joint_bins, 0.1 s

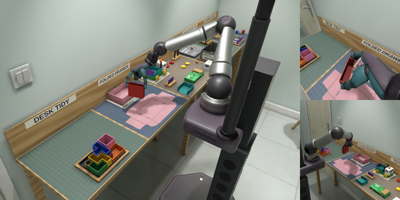R joints 68 57 77 113 -38 30 10, 489 50 194, -23 42 -88, 94 32 -9, 85, tips 15 -2 125, 24 97 125, 6 98 126, -10 43 56, -22 42 51. Torso joints 729. Base. Camera -197 967 916, 44 -68 -58, -82 -57 4

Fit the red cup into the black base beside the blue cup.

112 133 130 121 128 136 121 187 128 128 128 128 128 128 128 128 128 128 128 128 128 128 128 128 128 128 128
